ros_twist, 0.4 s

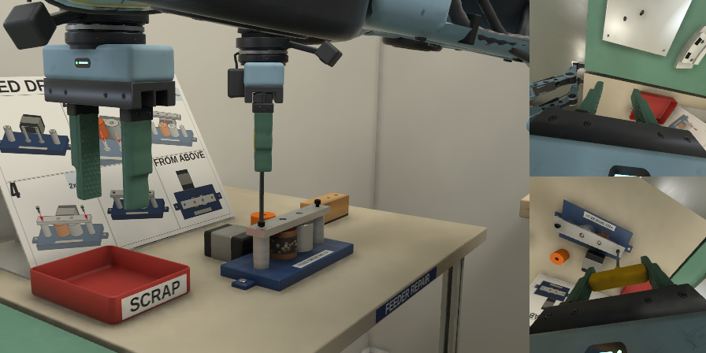R 480 88 167, 0 0 -100, -56 83 0, 79. L 438 390 181, 1 0 -100, 100 -6 1, 50. Base. Camera 55 748 289, 53 -83 -19, -84 -54 0

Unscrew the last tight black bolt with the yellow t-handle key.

right_twist: {linear: {x: -0.001, y: 0.000, z: 0.020}, angular: {x: 0.00, y: 0.00, z: 0.05}}
right_gripper: {position: 0.069}
left_twist: {linear: {x: 0.000, y: 0.000, z: 0.000}, angular: {x: 0.00, y: 0.00, z: 0.00}}
left_gripper: {position: 0.050}
cmd_vel: {linear: {x: 0.000, y: 0.000}, angular: {z: 0.000}}
